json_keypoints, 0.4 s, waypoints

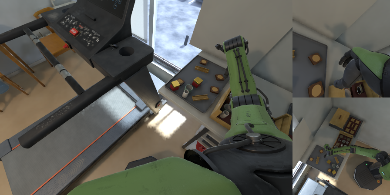R 463 -620 135, -20 -2 -98, 5 -100 1, 51, tips 15 13 125, 24 79 125, 6 80 126, -10 40 66. Base. Camera 118 -17 650, 52 -14 -84, -26 -97 0
{"arm": {"points": [487.0, -617.5, 252.9, 461.5, -584.8, 134.7, 465.1, -655.9, 135.8], "thumb": [14.7, 13.5, 124.6], "index": [23.9, 79.4, 125.3], "middle": [6.4, 79.9, 125.5], "ring": [-10.0, 39.9, 66.1]}, "base": [0.0, 0.0, 0.000]}

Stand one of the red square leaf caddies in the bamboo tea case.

{"arm": {"points": [488.0, -617.7, 252.3, 462.3, -585.3, 134.2, 465.7, -656.3, 135.4], "thumb": [14.7, 13.4, 124.6], "index": [23.9, 78.9, 125.3], "ring": [-9.9, 39.8, 65.5]}, "base": [-53.7, -4.9, 0.189]}
